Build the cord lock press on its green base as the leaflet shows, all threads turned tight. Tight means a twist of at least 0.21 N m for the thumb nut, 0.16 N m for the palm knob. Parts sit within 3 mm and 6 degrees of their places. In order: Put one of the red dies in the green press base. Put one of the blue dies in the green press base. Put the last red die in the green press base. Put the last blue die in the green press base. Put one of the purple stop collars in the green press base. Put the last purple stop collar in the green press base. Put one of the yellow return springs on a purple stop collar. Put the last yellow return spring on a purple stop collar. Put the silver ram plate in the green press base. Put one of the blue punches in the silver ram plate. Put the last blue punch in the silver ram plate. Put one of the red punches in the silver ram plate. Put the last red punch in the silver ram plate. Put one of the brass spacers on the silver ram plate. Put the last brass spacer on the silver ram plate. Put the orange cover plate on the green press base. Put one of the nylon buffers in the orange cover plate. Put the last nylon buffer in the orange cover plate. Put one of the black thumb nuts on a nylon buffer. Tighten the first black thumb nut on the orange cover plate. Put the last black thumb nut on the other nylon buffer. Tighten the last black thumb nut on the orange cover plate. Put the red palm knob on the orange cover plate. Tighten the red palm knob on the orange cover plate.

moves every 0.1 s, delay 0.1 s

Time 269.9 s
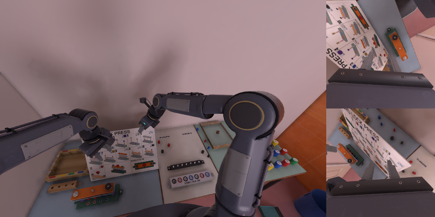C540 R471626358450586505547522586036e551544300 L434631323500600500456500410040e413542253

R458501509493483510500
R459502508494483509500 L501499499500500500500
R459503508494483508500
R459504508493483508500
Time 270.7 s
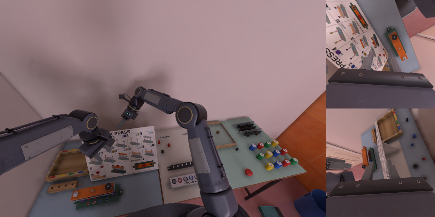C540 R437629365440570461495546589036e528574330 L434631322500600500456500410040e413542252

R484508503497493503500
R491507501498496502500
R497504500
hold
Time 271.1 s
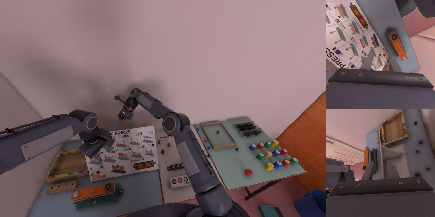C540 R431633367442566452485549586036e516590334 L434631322500600500456500410040e414542252

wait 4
R502499499
hold
hold
hold
R502505495
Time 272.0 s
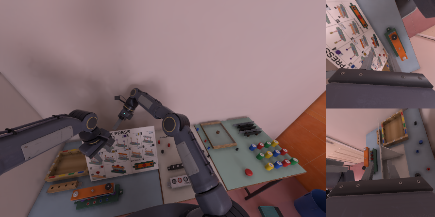C540 R431633367442566452485549586036e515591334 L434631322500600500456500410040e414542253

R503511492
R503515490
R503515491
R503513491
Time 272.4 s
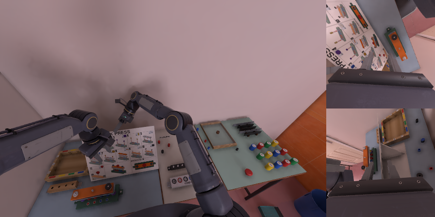C540 R431638364442565452485549586036e518589335 L434631322500600500456500410040e413542253

R503510493
R502505495
hold
hold
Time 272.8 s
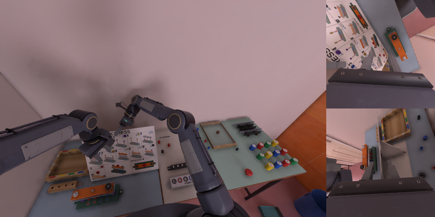C540 R432642362442566452485549586036e520588335 L434631322500600500456500410040e414542253

R501499499500499500464
hold
hold
hold
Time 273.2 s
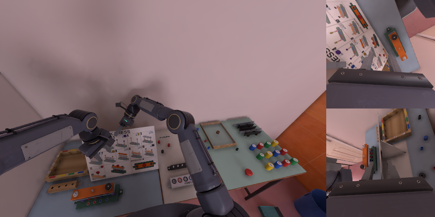C540 R432642362442565451484549586036e520588335 L434631322500600500456500410040e414542253

hold
hold
hold
hold
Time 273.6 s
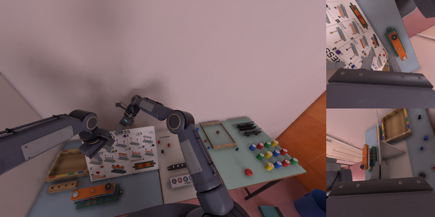C540 R432642362442566452485549586003e520588335 L434631322500600500456500410040e414542253

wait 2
R501490499
R501481499
R501471499
R503468499500500501500
R509468501
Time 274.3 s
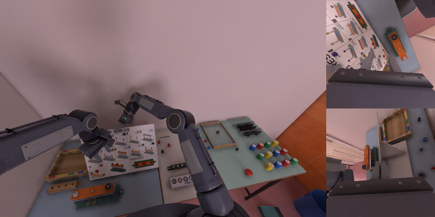C540 R432636362442566452484549586003e520586334 L434631322500600500456500410040e414542252

R518473502
R531483505
R541493506
R547498508
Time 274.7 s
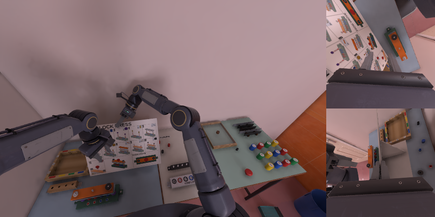C540 R438625363442566452484549586003e525580333 L434631322500600500456500410040e414542253

R548499507
R546499507 L501499499
R546499507
R546499507e525492497
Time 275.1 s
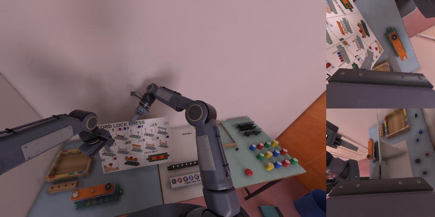C540 R457625367441565452484549586003e539575333 L434631322500600500456500410040e413542252

R547499507
R547498507
R547499508
R545499507
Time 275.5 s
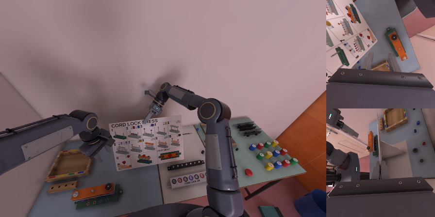C540 R476626370441565452484549586003e550572332 L434631322500600500456500410040e413542253

R544499507
R537498505
R531498504
R523499503
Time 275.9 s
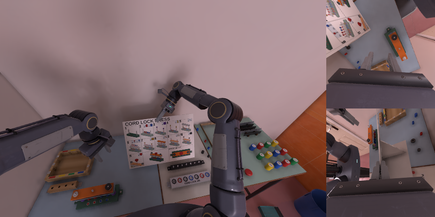C540 R493625373442565452484549586003e558572331 L434631322500600500456500410040e413542253

R516499502
R509499501
R503499499
hold
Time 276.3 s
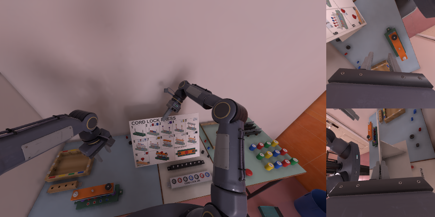C540 R501625375442566452484549586003e561572330 L434631322500600500456500410040e413542253

hold
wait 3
R499499498
hold
hold
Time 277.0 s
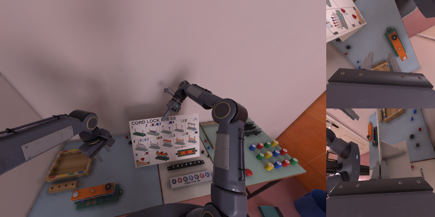C540 R500626374442566452484549586003e561572330 L434631322500600500456500410040e413542253

hold
L501504509500497500504
L501510521500493500500
L502521533500490500500
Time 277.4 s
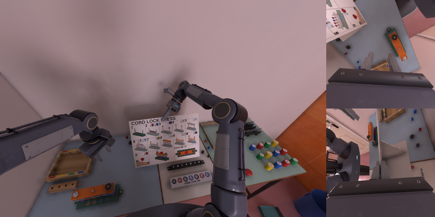C540 R500626374442566452484548586003e561572330 L434632324500600500458500409040e413543254

L502530539500488500500
R500498499499500500500 L503536542500487500500
L503539543501487500500
L503539543501487500500
